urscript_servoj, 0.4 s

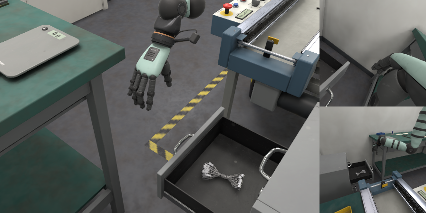R joints -44 1 105 53 -65 -15, 398 228 256, 0 7 -100, 100 8 1, 96, tips 15 -12 123, 26 105 124, 5 106 125, -16 106 122, -40 102 103. Torso joints 284. Base. Camera 897 646 802, -57 -47 -67, -63 78 -1
servoj([-0.7676, 0.0216, 1.8348, 0.9194, -1.1267, -0.2623])
rq_move(0)
set_thumb([0.015, -0.012, 0.123])
set_index([0.026, 0.105, 0.124])
set_middle([0.005, 0.106, 0.125])
set_ring([-0.016, 0.106, 0.122])
set_little([-0.040, 0.102, 0.103])
set_torso([0.284])
set_base([0.000, 0.000, 0.0000])

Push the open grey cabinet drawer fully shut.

servoj([-0.6764, -0.2445, 1.8493, 0.2179, -0.9252, 0.3420])
set_base([0.000, 0.000, -0.0001])
